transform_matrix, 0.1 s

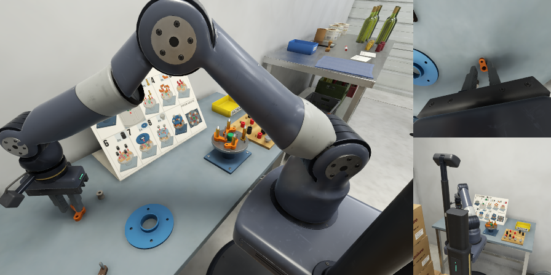R 495 395 852, 0 1 -100, 71 71 0, 25. Base. Camera 43 424 1314, 51 -62 -60, -76 -65 3
matrix: -0.707 0.708 -0.002 0.495 0.708 0.707 0.006 0.395 0.005 0.003 -1.000 0.852; gripper: 0.025
base: 0.000 0.000 0.000

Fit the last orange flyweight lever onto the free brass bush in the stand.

matrix: -0.704 0.711 0.002 0.495 0.711 0.704 0.005 0.395 0.002 0.005 -1.000 0.830
